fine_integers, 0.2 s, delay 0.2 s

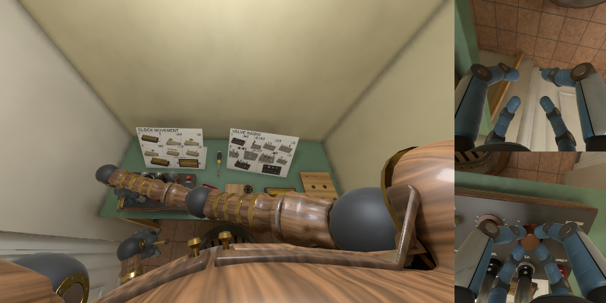R 445 419 131, -1 0 -100, 77 64 -1, 27, tips 0 -24 178, 23 0 178, 0 23 178, -23 0 178. L 214 392 34, 15 16 -98, -72 -66 -22, 59, tips 0 40 179, 39 0 179, 0 -39 179, -39 0 179. Base. Camera 101 -9 991, 53 -10 -84, -19 -98 0
44497,41941,13117,-13307,-28344,124,2699,0,-2363,17768,2350,-28,17815,49,2295,17826,-2314,-18,17824,21357,39175,3449,-26855,11823,-1077,5946,0,3979,17899,3930,1,17866,1,-3926,17898,-3931,2,17901,0,0,0

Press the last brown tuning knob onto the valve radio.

44497,41954,11615,-13308,-28344,79,1219,0,-974,17068,238,-7,16617,35,95,16604,-122,149,16623,21367,39189,3442,-26857,11824,-1079,5985,0,3986,17897,3969,1,17916,1,-3963,17910,-3966,2,17913,-6,-6,0
